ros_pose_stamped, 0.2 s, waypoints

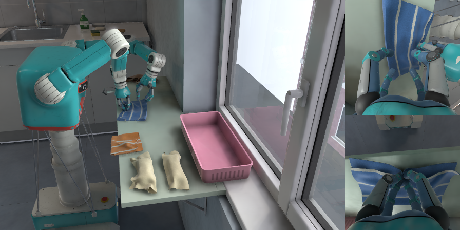R 340 27 16, 9 -1 -100, 74 67 6, 0, tips 0 -6 124, 10 0 124, 0 6 125, -5 0 123. L 433 21 79, -38 2 -92, -69 -67 27, 52, tips 0 33 123, 32 0 123, 0 -33 123, -33 0 123. Base. Camera 376 -1494 768, 12 88 -47, 99 -15 -1
right_pose: {position: {x: 0.3397, y: 0.0270, z: 0.0156}, orientation: {x: 0.406, y: 0.913, z: 0.013, w: 0.045}}
right_gripper: {position: 0.0000}
right_thumb: {thumb_x: 0.0000, thumb_y: -0.0063, thumb_z: 0.1241}
right_index: {index_x: 0.0103, index_y: 0.0000, index_z: 0.1241}
right_middle: {middle_x: 0.0000, middle_y: 0.0061, middle_z: 0.1251}
right_ring: {ring_x: -0.0054, ring_y: 0.0000, ring_z: 0.1227}
left_pose: {position: {x: 0.4329, y: 0.0210, z: 0.0786}, orientation: {x: 0.896, y: -0.399, z: -0.181, w: 0.071}}
left_gripper: {position: 0.0521}
left_thumb: {thumb_x: 0.0000, thumb_y: 0.0328, thumb_z: 0.1230}
left_index: {index_x: 0.0325, index_y: 0.0000, index_z: 0.1230}
left_middle: {middle_x: 0.0000, middle_y: -0.0327, middle_z: 0.1230}
left_ring: {ring_x: -0.0326, ring_y: 0.0000, ring_z: 0.1229}
base: {forward: 0.0000, left: 0.0000, turn_left: 0.000}

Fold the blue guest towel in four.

right_pose: {position: {x: 0.3376, y: 0.0267, z: 0.0275}, orientation: {x: 0.406, y: 0.913, z: 0.010, w: 0.043}}
right_thumb: {thumb_x: 0.0000, thumb_y: 0.0185, thumb_z: 0.1066}
right_index: {index_x: -0.0229, index_y: 0.0000, index_z: 0.0979}
right_middle: {middle_x: 0.0000, middle_y: -0.0265, middle_z: 0.0952}
right_ring: {ring_x: 0.0260, ring_y: 0.0000, ring_z: 0.0976}
left_pose: {position: {x: 0.4327, y: 0.0210, z: 0.0789}, orientation: {x: 0.896, y: -0.399, z: -0.181, w: 0.071}}
left_gripper: {position: 0.0510}
left_thumb: {thumb_x: 0.0000, thumb_y: 0.0321, thumb_z: 0.1229}
left_index: {index_x: 0.0323, index_y: 0.0000, index_z: 0.1229}
left_middle: {middle_x: 0.0000, middle_y: -0.0321, middle_z: 0.1230}
left_ring: {ring_x: -0.0322, ring_y: 0.0000, ring_z: 0.1228}
base: {forward: -0.0006, left: 0.0000, turn_left: 0.001}
